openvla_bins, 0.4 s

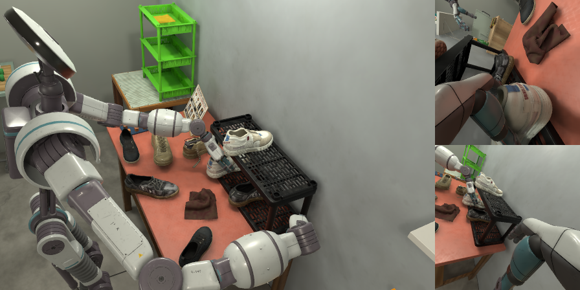R 273 351 1383, -2 68 73, 31 -69 65, 119, tips 21 -12 152, 30 128 154, 6 128 155. L 34 98 2043, 42 51 75, -51 -55 67, 112, tips 21 14 152, 30 -118 155, 6 -120 155. Base. Camera 1399, 7 -79 -61

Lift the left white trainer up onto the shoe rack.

128 128 128 128 128 128 255 128 128 128 128 128 128 128 128 128 128 128 129 128 128 128 226 128 128 128 128 132 128 128 133 128 128 128 128
